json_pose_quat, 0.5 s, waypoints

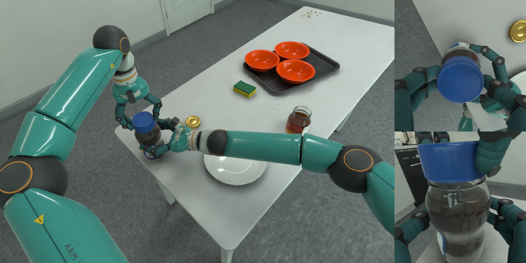R 602 382 86, 31 93 -21, 95 -31 0, 68, tips 0 -45 145, 12 42 147, -12 40 147. L 603 388 161, 0 1 -100, 32 -95 -1, 56, tips 0 38 145, 12 -35 146, -12 -36 146. Camera 178 176 611, 64 8 -77, 3 -100 -9
{"right": {"position": [0.602, 0.382, 0.086], "rotation": [0.368, -0.631, -0.457, -0.508], "gripper": 0.068, "thumb": [0.000, -0.045, 0.145], "index": [0.012, 0.042, 0.147], "middle": [-0.012, 0.040, 0.147]}, "left": {"position": [0.603, 0.388, 0.161], "rotation": [0.003, -0.987, -0.162, 0.001], "gripper": 0.056, "thumb": [0.000, 0.038, 0.145], "index": [0.012, -0.035, 0.146], "middle": [-0.012, -0.036, 0.146]}}

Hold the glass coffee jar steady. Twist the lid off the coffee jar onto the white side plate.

{"right": {"rotation": [0.368, -0.632, -0.455, -0.508], "gripper": 0.053, "thumb": [0.000, -0.010, 0.137], "index": [0.012, 0.010, 0.140], "middle": [-0.012, 0.010, 0.140]}, "left": {"position": [0.603, 0.387, 0.163], "rotation": [-0.001, -0.767, -0.642, -0.003], "gripper": 0.041, "thumb": [0.000, 0.003, 0.134], "index": [0.012, -0.008, 0.139], "middle": [-0.012, -0.008, 0.140]}}
